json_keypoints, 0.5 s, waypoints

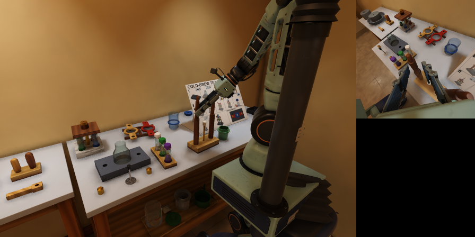R 385 -17 952, 41 55 -72, 80 -60 0, 42. Base. Camera -260 537 1278, 76 -51 -40, -56 -83 -1
{"arm": {"points": [335.1, -83.0, 1038.6, 359.8, 1.8, 951.7, 409.3, -35.0, 951.8]}, "base": [0.0, 0.0, 0.000]}

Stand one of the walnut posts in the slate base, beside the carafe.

{"arm": {"points": [342.2, -72.6, 1024.6, 367.4, 12.1, 937.8, 416.7, -24.9, 937.9]}, "base": [-0.1, 0.1, 0.000]}
